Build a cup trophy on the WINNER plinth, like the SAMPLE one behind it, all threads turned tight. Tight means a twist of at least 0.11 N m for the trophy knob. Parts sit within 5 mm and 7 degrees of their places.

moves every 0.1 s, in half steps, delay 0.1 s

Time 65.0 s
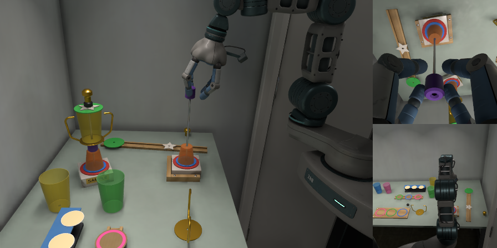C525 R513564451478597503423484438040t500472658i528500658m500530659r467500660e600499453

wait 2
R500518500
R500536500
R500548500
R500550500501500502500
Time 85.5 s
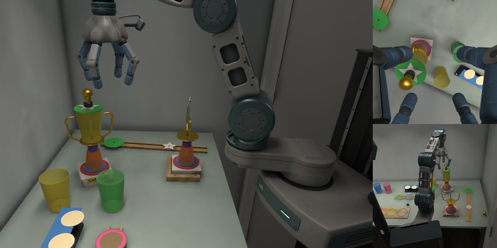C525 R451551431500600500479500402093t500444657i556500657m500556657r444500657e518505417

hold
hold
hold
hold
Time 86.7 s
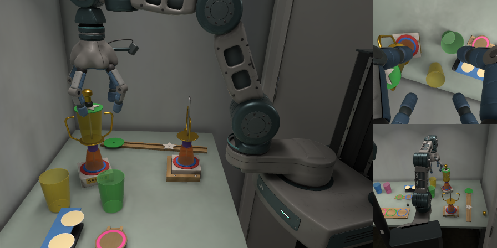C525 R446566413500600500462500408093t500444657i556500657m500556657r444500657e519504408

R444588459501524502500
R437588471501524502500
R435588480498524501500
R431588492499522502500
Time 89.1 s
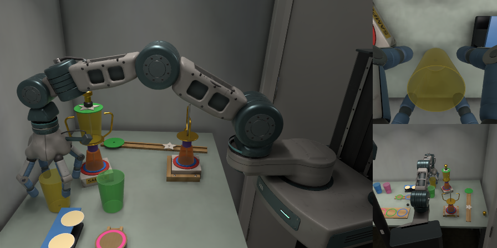C525 R418618401500600500433500426093t500444657i556500657m500556657r444500657e487534402

hold
Rt500505500i495500500m500495500r505500500
hold
Rt500505500i495500500m500495500r505500500
Rt500505500i495500500m500495500r505500500
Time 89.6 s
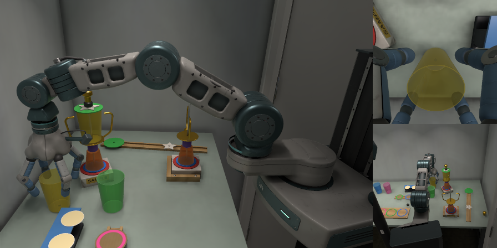C525 R418618401500600500433500426084t500449657i551500657m500551657r449500658e487534402

R500500500t500505500i495500500m500495500r505500500
Rt500505500i495500500m500495500r505500500
Rt500505500i495500500m500495500r505500500
Rt500505500i495500500m500495500r505500500
Rt500505500i495500500m500495500r505500500
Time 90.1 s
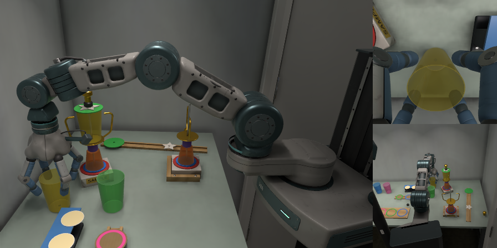C525 R418618401500600500433500426070t500456658i545500658m500545658r455500658e487534402

Rt500505500i495500500m500495500r505500500
Rt500501500i499500500m500499500r505500500
Rt500503499i496500499m500496499r504500499
Rt500506498i491500497m500490497r508500497
Rt500509497i486500496m500486496r513500496
R500490500
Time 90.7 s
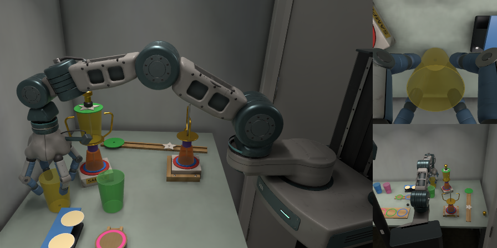C525 R418618401500600500433500426064t500459657i542500657m500542657r459500657e487534402

R500472500
R504452501
R511438503
R524424503
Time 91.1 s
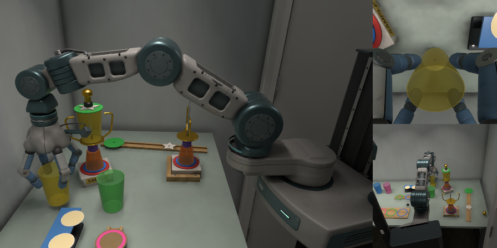C525 R419610401500600500433500426063t500460657i542500657m500542657r459500657e490530402

R540412507
R550404508
R555400508
R553402509
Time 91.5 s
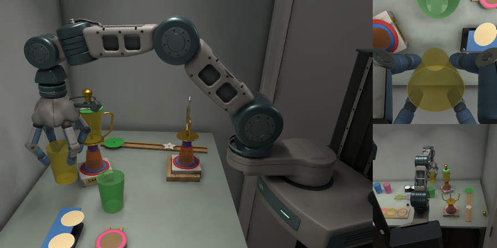C525 R428590403499600500433499426063t500460657i542500657m500542657r459500657e500517403

R553404511
R557406516
R563412523
R570420531
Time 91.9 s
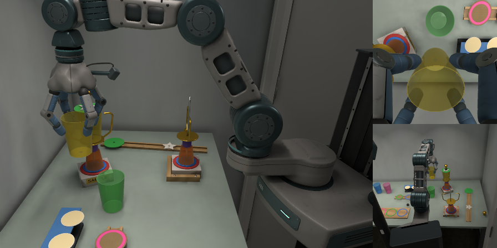C525 R440571406499600500433499426063t500460657i542500657m500542657r459500657e512508404

R575428540e569466506
R580438549
R583446552
R583452559
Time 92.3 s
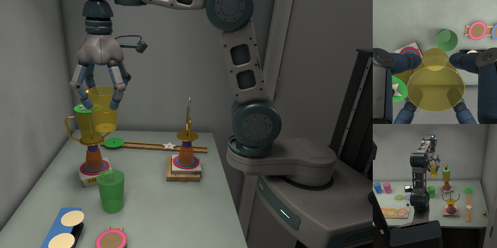C525 R454559414499600500433500426063t500460657i542500657m500542657r459500657e524502405

R584456562499502498500e570486523
R584462562
R585466566
R585470568
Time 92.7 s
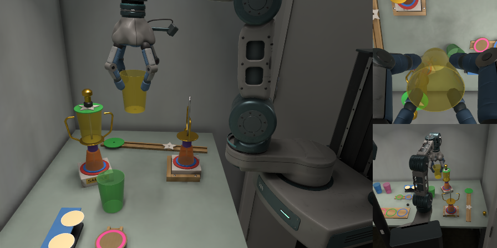C525 R471550426499600500433499426063t500460657i542500657m500542657r459500657e539499409

R585474568
R586478570
R585482573
R576484565
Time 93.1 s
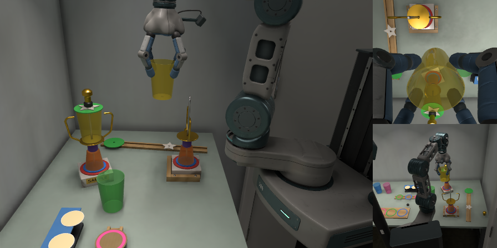C525 R491544442499600500432499426063t500460657i542500657m500542657r459500657e554499412

R560488553
R538494535
R517498516
hold
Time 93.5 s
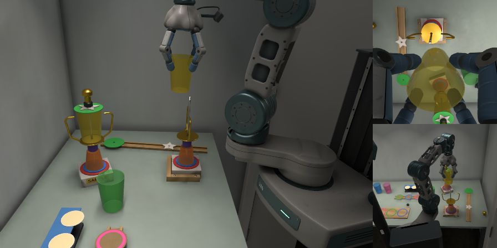C525 R500543450500600500433500426063t500460657i542500657m500542657r459500657e558499413

hold
hold
R517500507
R534502515
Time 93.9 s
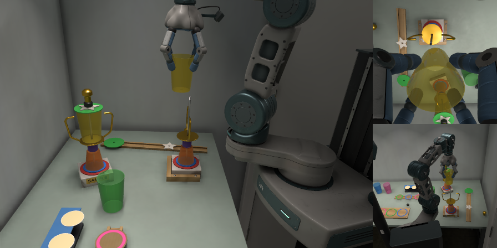C525 R500543450500600500433500426063t500460657i542500657m500542657r459500657e558499413

R538506516
R528512510
R512516505
R505516503
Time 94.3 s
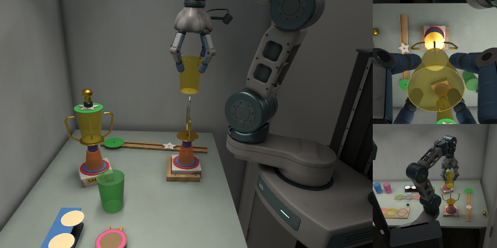C525 R507545453500600500433500426063t500460657i542500657m500542657r459500657e562501411

R501516502
R500516500
R499516498
R500514500
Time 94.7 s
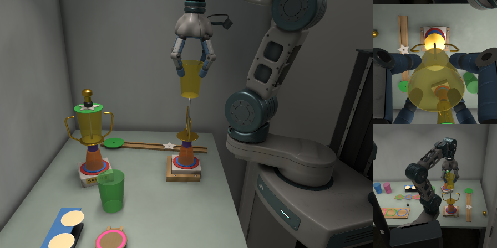C525 R507548453500600500433500426063t500460657i542500657m500542657r459500657e563501411

R500508500
hold
R500500500
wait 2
R500506500
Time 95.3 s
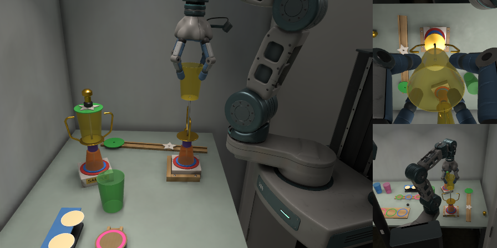C525 R507550453500600500433500426063t500460657i542500657m500542657r459500657e563501410

R500512500
R500514500
R500512500
hold
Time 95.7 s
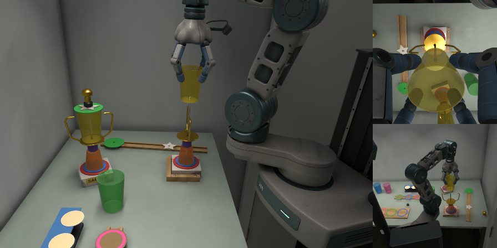C525 R507552453500600500433500426063t500460657i542500657m500542657r459500657e563501410

hold
hold
R500522500
R500548500
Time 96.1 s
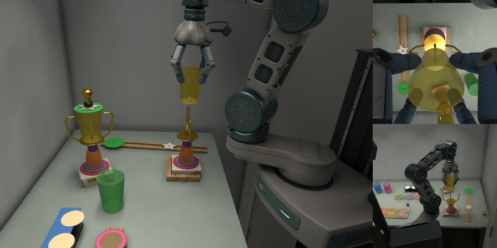C525 R507554453500600500433500426063t500460657i542500657m500542657r459500657e564501410

R500568500t500507499i487501497m501487497r513501497
R500576500i487501497m501487497r513501497
R500580500i487501497m501487497r512501497
R500578500i487501496m501487496r512501496
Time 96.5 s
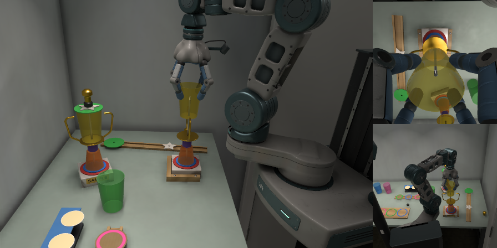C525 R507570453500600500432500426063t500460657i542500657m500542657r459500657e564501409

R500566500t500507498i487501496m501487496r512501496
R500550500i487501497m501487497r512501497
R500536500i488501497m501487497r512501497
R500526500i488501497m501487497r512501497
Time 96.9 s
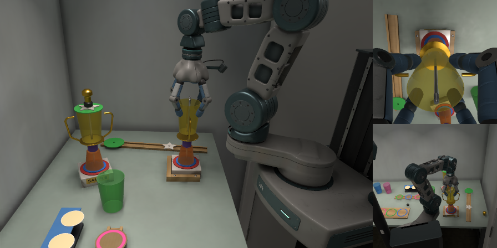C525 R507580453500600500433500426063t500460657i541500657m500542657r459500657e563501410

R500514500i487501497m501487497r512501497
Ri487501496m501487496r512501496
R500500500i487501496m501487496r512501496
Ri487501496m501487496r512501496
Ri488501497m501487497r512501497
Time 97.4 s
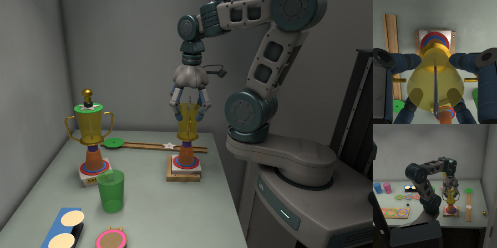C525 R507583453500600500433500426065t500459658i543500658m500543658r458500658e563501410

Rt500504500i494501499m501494499r506501499
Rt500501500i500500501m500500501r500500501
Rt500498500i502500500m500502500r498500500
Rt500496500i504500500m500504500r496500500
Rt500489499i510500499m500510499r490500499
Rt500483500i516500500m500515500r484500500
Rt500487500i512500500m500512500r487500500
hold
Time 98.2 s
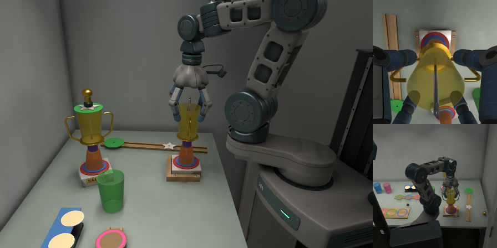C525 R507583453500600500433500426090t500445657i554500658m500554658r446500657e563501410

hold
hold
R500486500
R500458500
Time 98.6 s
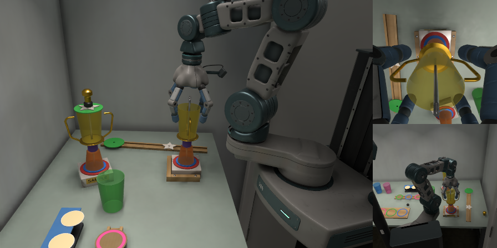C525 R507582453500600500433500426098t500441657i558500658m500558658r442500657e563501410

R500428500
R500404500
R482408501
R445430504500502500500
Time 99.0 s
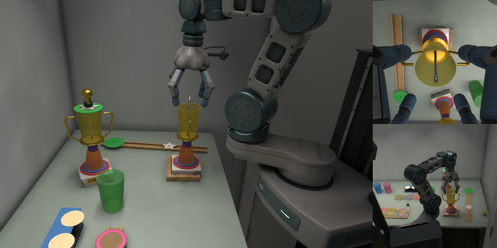C525 R506565453500600500432500426098t500441657i558500658m500559658r442500657e564501410

R413464510
R396492515
R397520525500502500500
R404546535
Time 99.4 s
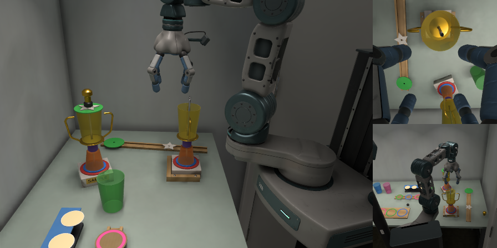C525 R489560455500600500432500427098t500441657i558500658m500559658r442500657e553499416

R414564541501502502500
R422574545501502502500
R426578545501502502500
R428580547501502502500
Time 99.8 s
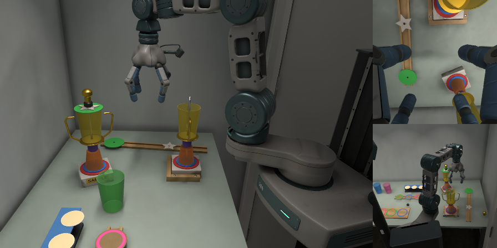C525 R470575465501600500430500428098t500441657i558500658m500559658r442500657e532501429

R431580548501502502500
R433582549501502502500
R435584549501502502500
R435586549501502502500
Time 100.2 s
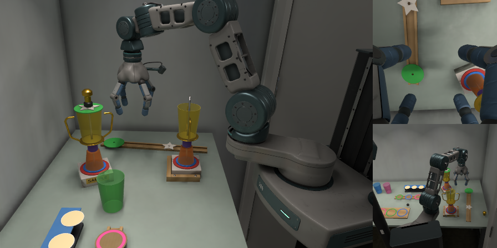C525 R458590473501600499429500429098t500441657i558500658m500559658r442500657e520507437

R437586548502502501500
R438586550502504501500
R439586548
R439586548501502504500
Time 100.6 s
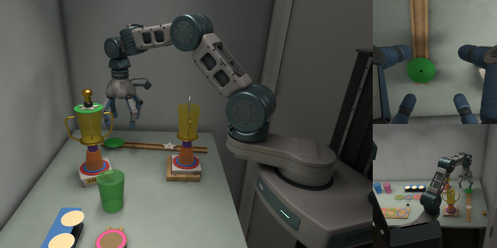C525 R444609485501600500428501431098t500441657i558500658m500559658r442500657e503525449

R446580543
R457566536
R472542523501502502500
R486520510
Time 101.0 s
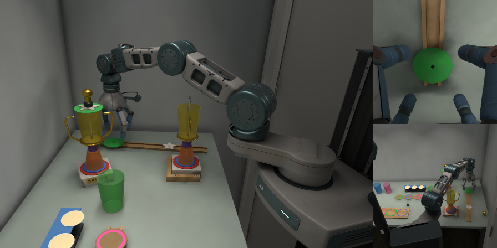C525 R435621492500600500427500431098t500441657i558500658m500559658r442500657e497540455

hold
hold
hold
R501520502500498500500
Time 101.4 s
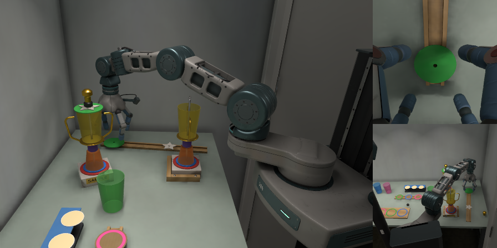C525 R434623492500600500427500432098t500441657i558500658m500559658r442500657e495544456

R500538500
R500546500
R500540500
R500532500
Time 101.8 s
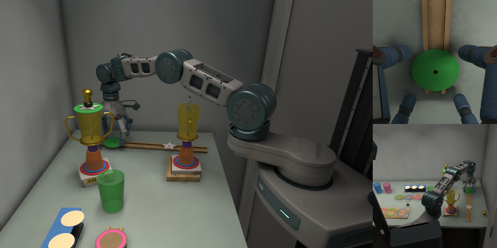C525 R434630492500600500427500431098t500441657i558500658m500559658r442500657e495547457

R500524500
R500514500
hold
hold
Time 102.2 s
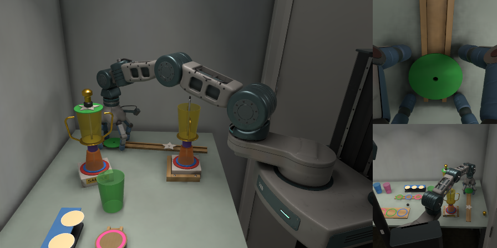C525 R434634492500600500427500431098t500441657i558500658m500559658r442500657e494549457

hold
Rt500512500i488500500m500488500r512500500
hold
Rt500512500i488500500m500488500r512500500
Rt500503499i495500499m500495499r505500499
Rt500506499i490500498m500489498r510500498
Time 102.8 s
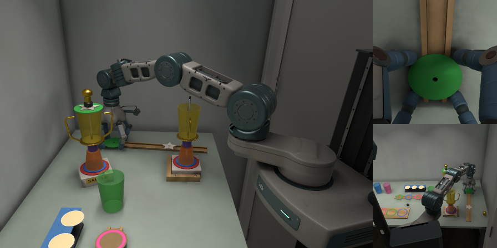C525 R434634492500600500427500431078t500452658i549500658m500550658r451500658e494549457

Rt500511497i482500495m500482495r517500495
R500488500t500512497i481500495m500480495r519500495
R500468500
R511444495500502500500
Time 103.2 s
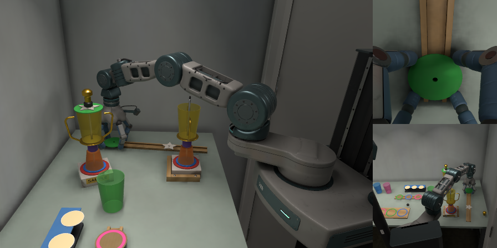C525 R434634492500600500427500431076t500453657i548500657m500548657r453500657e494549457

R527424486500506500500
R543410477500510500500
R551404470500514500500
R557402468499514498500
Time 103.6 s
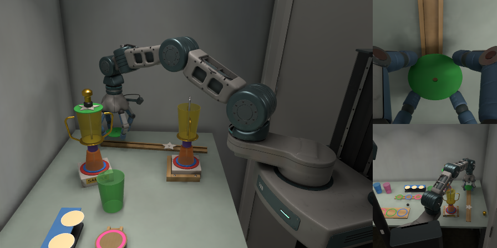C525 R439619490499600500425500434076t500453657i548500657m500548657r453500657e499534454

R557402468499514498500
R559404467499514498500
R561406467498514499500
R564408464498514499500
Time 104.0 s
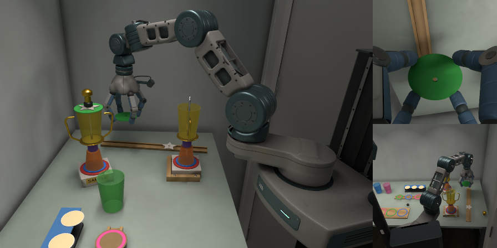C525 R451599483499600501418500442076t500453657i548500657m500548657r453500657e510516445

R568414463499514498500
R573420459499516496500
R579424457499516496500
R585432456499514498500
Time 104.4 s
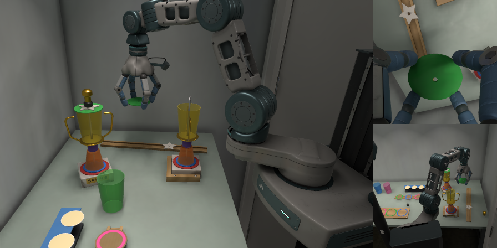C525 R465581476499600501413500451076t500453657i548500657m500548657r453500657e525505436

R588438452498514499500
R589446450498514499500
R591452449499514498500
R586462453499514498500
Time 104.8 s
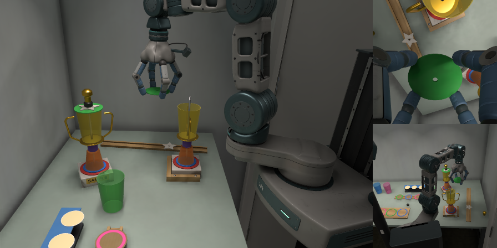C525 R485567465499600501408499462076t500453657i548500657m500548657r453500657e546498420

R571472460499512498500
R547484475
R522492489497502497500
hold
